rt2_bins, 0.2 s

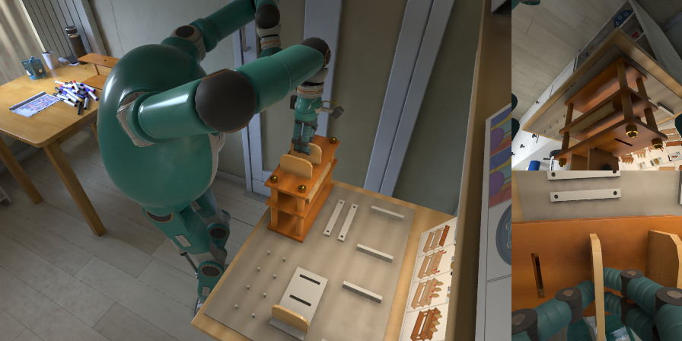R 398 -186 232, -2 -7 -100, -45 -89 8, 0, tips 0 -8 144, 12 9 146, -12 8 146. L 328 34 250, 12 -48 -87, 98 20 3, 126, tips 0 75 145, 12 -74 146, -12 -74 147. Base. Camera 323 -867 753, -6 75 -66, 100 4 -5

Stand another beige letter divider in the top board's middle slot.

0 128 128 125 129 130 128 255 128 128 128 128 128 128 128 128 128 128 128 128 128 128 128 0 128 128 128 128 128 128 128 128 128 128 128 128
